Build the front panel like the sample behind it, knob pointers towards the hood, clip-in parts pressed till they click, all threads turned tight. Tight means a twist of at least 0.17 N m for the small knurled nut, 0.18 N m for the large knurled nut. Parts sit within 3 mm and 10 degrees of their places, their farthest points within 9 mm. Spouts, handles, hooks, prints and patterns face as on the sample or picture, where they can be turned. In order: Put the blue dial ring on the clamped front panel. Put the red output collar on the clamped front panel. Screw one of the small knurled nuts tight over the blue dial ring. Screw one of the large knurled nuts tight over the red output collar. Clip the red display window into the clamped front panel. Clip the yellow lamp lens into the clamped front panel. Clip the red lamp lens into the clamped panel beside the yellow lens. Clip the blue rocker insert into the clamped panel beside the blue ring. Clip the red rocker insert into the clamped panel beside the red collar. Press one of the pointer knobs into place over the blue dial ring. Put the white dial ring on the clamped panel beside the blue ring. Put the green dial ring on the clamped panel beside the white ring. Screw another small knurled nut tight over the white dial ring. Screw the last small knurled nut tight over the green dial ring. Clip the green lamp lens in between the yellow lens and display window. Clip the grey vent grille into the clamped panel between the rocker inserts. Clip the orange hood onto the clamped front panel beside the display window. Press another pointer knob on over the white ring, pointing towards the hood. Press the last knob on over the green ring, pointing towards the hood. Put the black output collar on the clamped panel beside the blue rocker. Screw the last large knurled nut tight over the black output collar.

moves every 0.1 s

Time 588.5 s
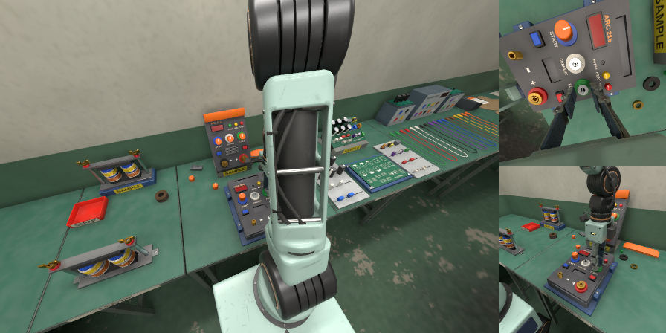C546 R516647361500600500457500590034e508509306

R500500500500446501500
R500500500500446501500
R500500500500446501500
R500500500500446501500
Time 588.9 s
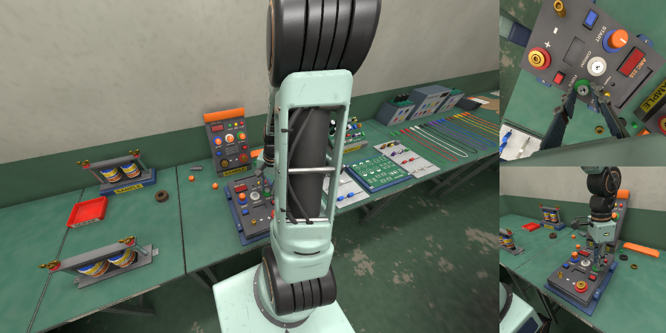C546 R516647361500600500405500530034e513509306

R500500499500445501500
R500500500500445500500
R500500500500445500500
R499500500500447501500
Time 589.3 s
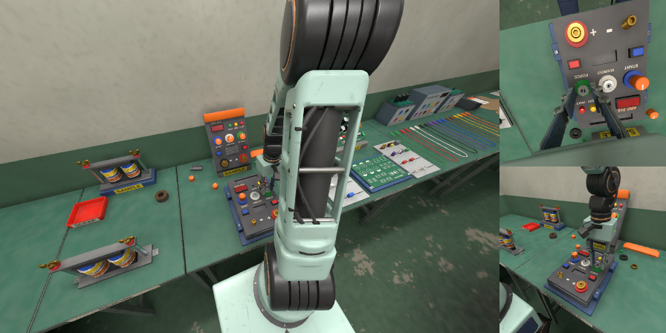C546 R516647361500600500414500449034e517509306

R500500500500445501500
R500500500500445501500
R500500500500446501500
R500500500500446501500
